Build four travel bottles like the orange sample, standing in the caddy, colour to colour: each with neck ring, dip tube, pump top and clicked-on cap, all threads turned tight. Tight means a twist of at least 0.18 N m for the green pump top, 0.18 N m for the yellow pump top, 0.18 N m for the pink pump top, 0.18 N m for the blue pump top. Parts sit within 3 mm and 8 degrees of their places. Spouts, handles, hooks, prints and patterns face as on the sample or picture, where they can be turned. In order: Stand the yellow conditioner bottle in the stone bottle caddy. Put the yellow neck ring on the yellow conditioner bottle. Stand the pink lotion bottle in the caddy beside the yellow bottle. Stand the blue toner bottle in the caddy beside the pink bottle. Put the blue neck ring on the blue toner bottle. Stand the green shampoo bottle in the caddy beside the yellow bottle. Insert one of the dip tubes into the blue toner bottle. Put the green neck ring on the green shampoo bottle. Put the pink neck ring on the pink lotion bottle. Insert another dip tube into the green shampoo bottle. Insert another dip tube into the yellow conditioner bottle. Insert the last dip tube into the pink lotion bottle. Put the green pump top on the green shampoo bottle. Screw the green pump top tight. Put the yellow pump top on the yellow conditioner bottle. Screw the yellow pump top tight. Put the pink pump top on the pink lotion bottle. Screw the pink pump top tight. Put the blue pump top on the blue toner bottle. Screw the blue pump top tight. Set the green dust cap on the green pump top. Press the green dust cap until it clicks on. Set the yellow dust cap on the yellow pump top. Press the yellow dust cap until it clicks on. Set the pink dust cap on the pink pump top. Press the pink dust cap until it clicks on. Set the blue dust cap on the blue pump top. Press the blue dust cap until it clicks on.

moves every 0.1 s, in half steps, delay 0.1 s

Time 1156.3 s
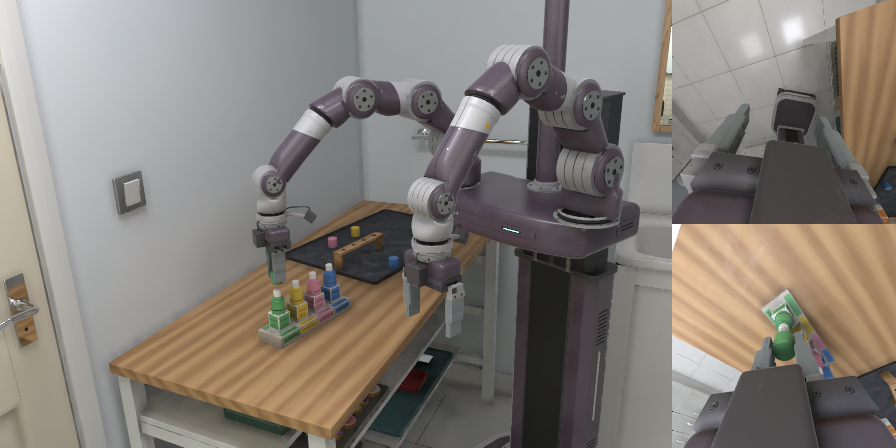C518 R460648584500600500459500591030e511548608 L537635501500600500442500582094e579529528

hold
hold
hold
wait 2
R501498502
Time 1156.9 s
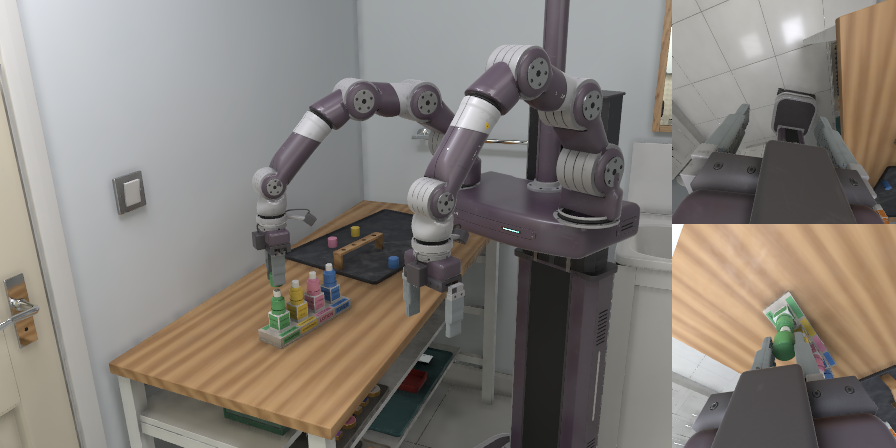C518 R460649584499600500458500591030e510548607 L537635501500600500442500582094e579529528

hold
hold
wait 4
R501506502
R501514502
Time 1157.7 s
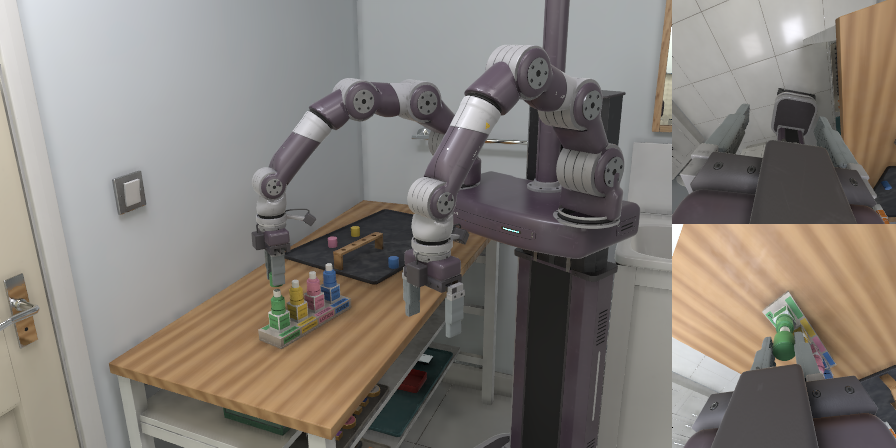C518 R460649584499600500458500591030e510548607 L537635501500600500442500582094e579529528

R501522502
R503524501500500500500
R503522501
R502516499
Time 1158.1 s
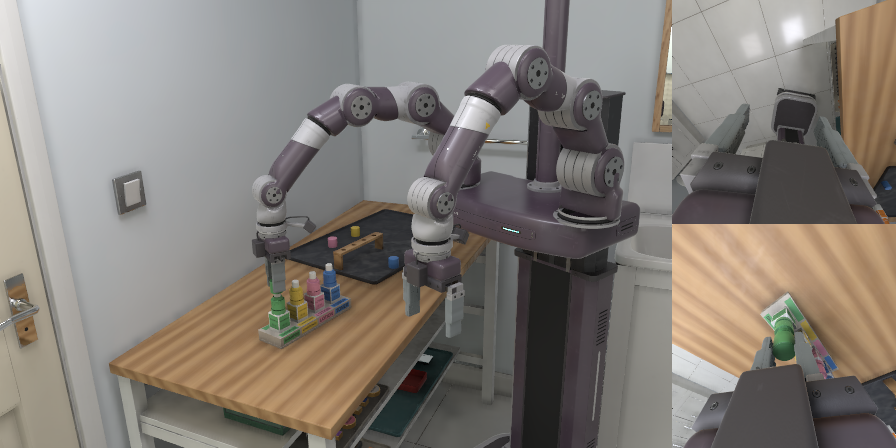C518 R460654584500600500458500591030e509551607 L537635501500600500442500582094e579529528

R502512499
R503510501
R503508501
R503506501
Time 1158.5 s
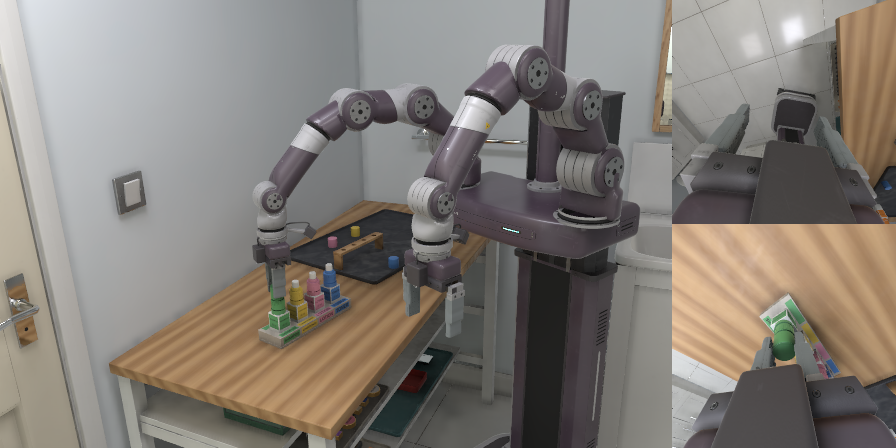C518 R459657584499600500458500591030e508554607 L537635501500600500442500582094e579529528

hold
hold
R503500501500500500510
R503500501500500500509
hold
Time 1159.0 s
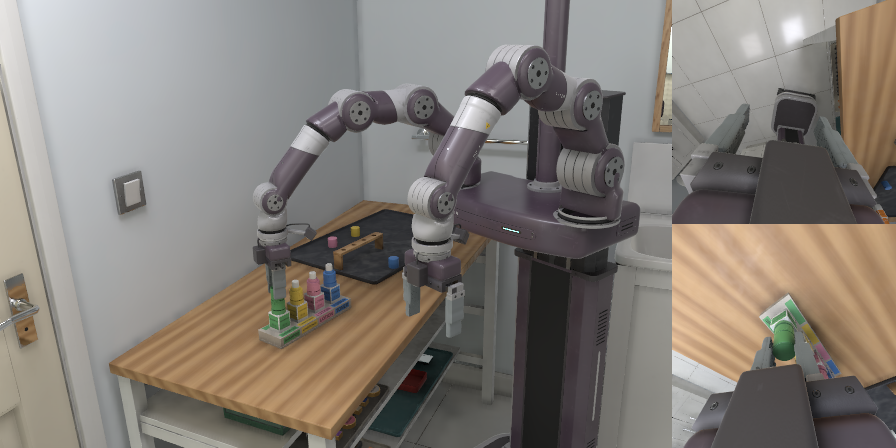C518 R460658584499600500458500591035e508554607 L537635501500600500442500582094e579529528

R500498500
hold
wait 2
R503486501
R503472501
